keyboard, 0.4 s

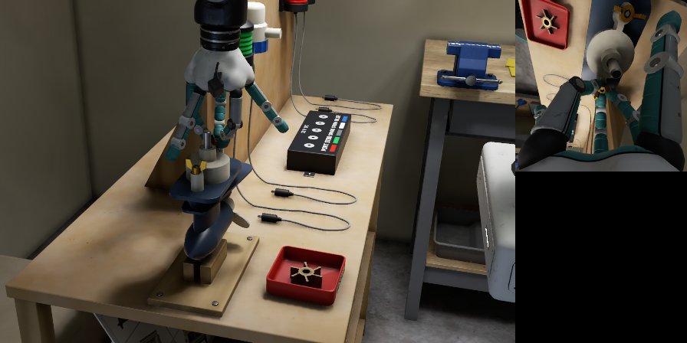R -56 384 963, -3 100 3, -59 -4 81, 11, tips 0 -12 147, 103 -34 137, 9 12 147, -8 11 147, -105 -34 136. Base. Camera 606, 1 42 91, 100 -2 0

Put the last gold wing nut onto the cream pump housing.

> z2 thumb 0 -3 1 index -2 1 3 middle 2 5 2 ring -2 3 2 little 0 1 1
